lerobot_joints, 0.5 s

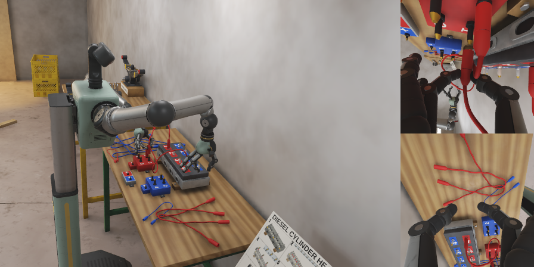R joints 144 62 -140 109 -84 22 -47, 460 -418 292, -1 0 -100, -100 10 1, 33, tips 0 -26 145, 23 102 129, 0 25 146, -23 102 129. L joints 92 85 -131 127 -13 19 -42, 386 180 139, 22 -83 -51, 97 25 0, 10, tips 0 13 142, 23 -79 145, 0 -15 146, -23 -77 146. Torso joints 828. Base. Camera -190 -1624 1026, 42 82 -38, 90 -42 9
{"right_j1.pos": 144.3, "right_j2.pos": 61.8, "right_j3.pos": -139.5, "right_j4.pos": 109.0, "right_j5.pos": -83.8, "right_j6.pos": 21.6, "right_j7.pos": -46.8, "right_grip.pos": 26, "right_thumb_x.pos": 0.0, "right_thumb_y.pos": -26.1, "right_thumb_z.pos": 144.6, "right_index_x.pos": 23.0, "right_index_y.pos": 102.0, "right_index_z.pos": 129.0, "right_middle_x.pos": 0.0, "right_middle_y.pos": 24.8, "right_middle_z.pos": 146.2, "right_ring_x.pos": -23.0, "right_ring_y.pos": 102.0, "right_ring_z.pos": 129.4, "left_j1.pos": 91.9, "left_j2.pos": 85.3, "left_j3.pos": -130.9, "left_j4.pos": 126.8, "left_j5.pos": -13.1, "left_j6.pos": 18.8, "left_j7.pos": -41.9, "left_grip.pos": 8, "left_thumb_x.pos": 0.0, "left_thumb_y.pos": 12.7, "left_thumb_z.pos": 142.0, "left_index_x.pos": 23.0, "left_index_y.pos": -79.0, "left_index_z.pos": 145.0, "left_middle_x.pos": 0.0, "left_middle_y.pos": -15.1, "left_middle_z.pos": 145.6, "left_ring_x.pos": -23.0, "left_ring_y.pos": -77.4, "left_ring_z.pos": 145.6, "t1.pos": 828.2, "forward.pos": 0.0, "left.pos": 0.0, "turn_left.pos": 0.0}

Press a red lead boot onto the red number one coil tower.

{"right_j1.pos": 144.3, "right_j2.pos": 61.7, "right_j3.pos": -139.5, "right_j4.pos": 109.0, "right_j5.pos": -83.8, "right_j6.pos": 21.6, "right_j7.pos": -46.7, "right_grip.pos": 26, "right_thumb_x.pos": 0.0, "right_thumb_y.pos": -26.8, "right_thumb_z.pos": 144.2, "right_index_x.pos": 23.0, "right_index_y.pos": 101.6, "right_index_z.pos": 129.6, "right_middle_x.pos": 0.0, "right_middle_y.pos": 24.9, "right_middle_z.pos": 146.2, "right_ring_x.pos": -23.0, "right_ring_y.pos": 102.3, "right_ring_z.pos": 129.1, "left_j1.pos": 91.8, "left_j2.pos": 83.4, "left_j3.pos": -130.6, "left_j4.pos": 125.8, "left_j5.pos": -14.1, "left_j6.pos": 18.0, "left_j7.pos": -40.1, "left_grip.pos": 0, "left_thumb_x.pos": 0.0, "left_thumb_y.pos": -22.2, "left_thumb_z.pos": 118.0, "left_index_x.pos": 23.0, "left_index_y.pos": -79.5, "left_index_z.pos": 144.7, "left_middle_x.pos": 0.0, "left_middle_y.pos": 38.0, "left_middle_z.pos": 98.6, "left_ring_x.pos": -23.0, "left_ring_y.pos": -77.3, "left_ring_z.pos": 145.6, "t1.pos": 828.1, "forward.pos": 0.0, "left.pos": 0.0, "turn_left.pos": 0.0}
